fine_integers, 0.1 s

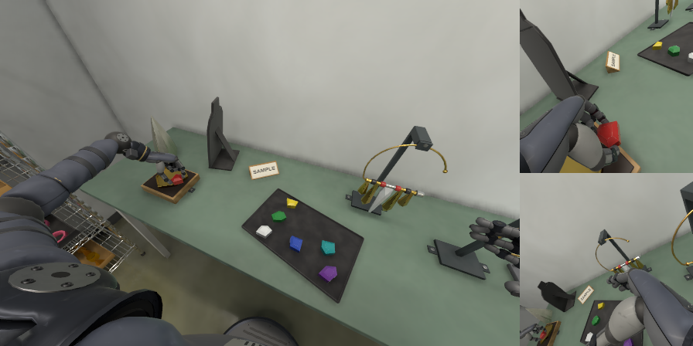R 334 -279 355, 20 94 -28, 95 -26 -16, 96, tips 15 -12 123, 21 106 124, 4 106 125, -13 107 122, -28 104 102. L 487 502 107, -16 -25 -96, -85 53 0, 22, tips 15 -21 124, 15 -72 125, 6 -44 66, -10 -42 59, -21 -40 53. Base. Camera 128 26 618, 68 22 -70, 31 -95 0
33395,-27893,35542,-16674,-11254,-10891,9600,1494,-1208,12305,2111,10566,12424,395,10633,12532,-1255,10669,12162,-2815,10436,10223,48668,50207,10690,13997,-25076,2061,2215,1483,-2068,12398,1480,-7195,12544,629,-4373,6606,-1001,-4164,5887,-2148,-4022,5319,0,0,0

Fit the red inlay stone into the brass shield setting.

33387,-27927,35546,-16674,-11250,-10898,9600,1492,-1200,12307,2113,10562,12425,393,10631,12533,-1256,10666,12164,-2815,10434,10224,49849,51612,10667,17621,-23036,2551,750,1505,-2706,12292,1588,-6596,12425,627,-4374,6597,-1013,-4162,5901,-2086,-4032,5368,1,0,0
